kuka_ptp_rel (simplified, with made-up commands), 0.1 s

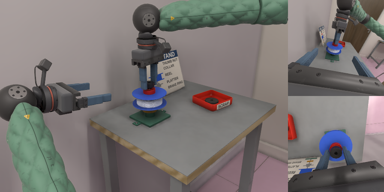R joints -66 145 71 83 -70 88 -133, 890 -197 129, 0 0 -100, 4 100 0, 42. L joints 61 9 -19 69 -74 91 -55, 935 -1 157, -22 -96 -14, -97 22 0, 110. Torso joints 460. Camera 417 439 418, 57 -73 -39, -80 -60 -4

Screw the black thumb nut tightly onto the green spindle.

R: PTP_REL {A1 0.27, A2 0.09, A3 -0.33, A4 0.00, A5 0.26, A6 -0.14, A7 -11.04}
